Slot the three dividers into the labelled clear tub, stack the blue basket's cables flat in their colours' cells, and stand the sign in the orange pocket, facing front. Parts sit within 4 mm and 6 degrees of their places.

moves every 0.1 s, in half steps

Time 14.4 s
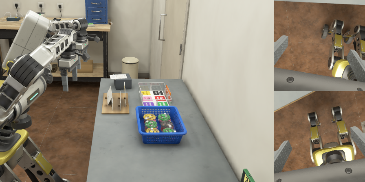C524 R434626540500600500488500401110e416584471 L433629616500600500488500401110e372592652

hold
R500496500 L500496500
R500484500e500484500 L500484500e500484500
R500468500e500466500 L500468500e500468500
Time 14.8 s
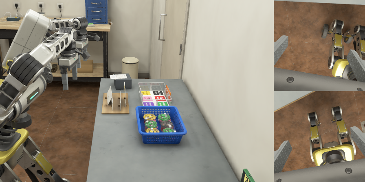C524 R434623540500600500488500401110e416583471 L433626616500600500488500401110e372591652

R500456500e500458500 L500456500e500458500
R500448500e499458502 L500448500e501456498
R500452500e499458502 L500452500e501456498
R500458500e500458500 L500458500e500458500
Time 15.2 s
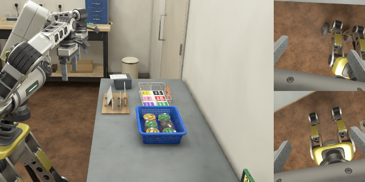C524 R434613539500600500488500401110e415573471 L433616616500600500488500401110e372581651

R500462500e500458500 L500462500e500458500
R500460500e500458500 L500460500e500458500
R500458500e500458500 L500458500e500458500
R500458500e500458500 L500458500e500458500
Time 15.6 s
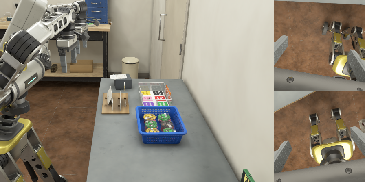C524 R434605539500600500488500401110e415564471 L433608616500600500488500401110e372572651

R500462500e500460500 L500462500e500460500
R500472500e502462497 L500472500e500464503
R500486500e502476497 L500486500e499478504
hold
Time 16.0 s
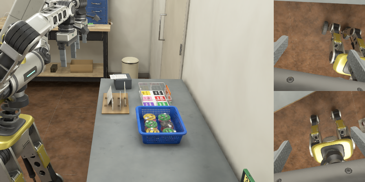C524 R434599540500600500488500401110e416556471 L433602616500600500488500401110e372565652

R500500500
hold
hold
hold
B500500497
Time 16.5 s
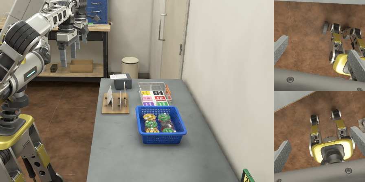C524 R434599540500600500488500401110e416557471 L433602616500600500488500401110e372565652

B500500491
B500500482
B500500474
B500500467
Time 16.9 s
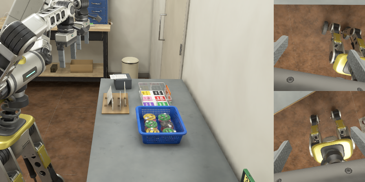C524 R434599536500600500483500401110e412557468 L436602613500600500483500401110e378565651

L501500498 B500500460
B500500452
B500500446
R500500497 B500500440
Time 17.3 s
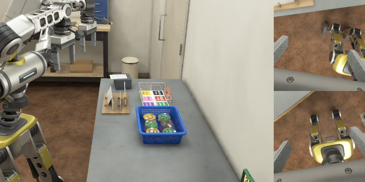C524 R432599526500600500469500405110e401557462 L446602602500600500469500405110e393565648

B500500435
B500500430
B500500426
B500500423
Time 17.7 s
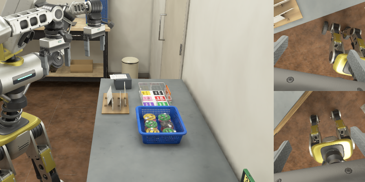C524 R427599512500600500450500413110e383557456 L456602584500600500450500413110e415565640

B500500421
B500500419
B500500417
L500498497 B500500417
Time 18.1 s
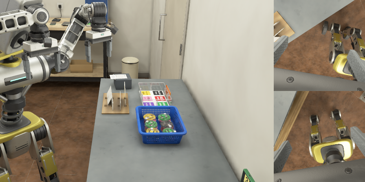C524 R418599498500600500430500428110e362557454 L464602560500600500430500428110e437565624

B500500418
L500500500 B500500419
B500500421
B500500424
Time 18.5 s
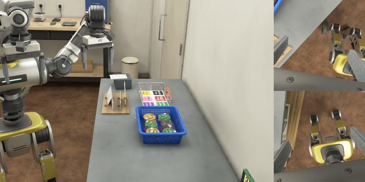C524 R405599486500600500415500448110e340557457 L465602534500600500415500448110e455565604

B500500428
B500500433
B500500437
B500500442
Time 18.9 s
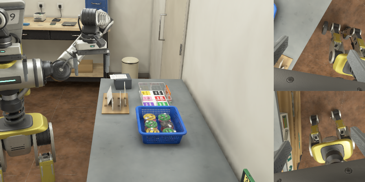C524 R392599479500600500406500466110e323557464 L461602514500600500406500466110e465565584

B500500449
B500500456
L500500503 B500500463
B500500470
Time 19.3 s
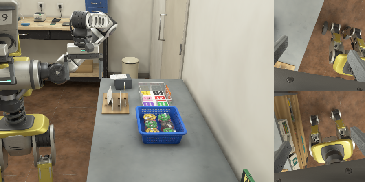C524 R383599475500600500402500480110e312557471 L456602501500600500402500480110e470565569

R502500501 B500500477
B500500485
L502500501 B500500493
B495500499
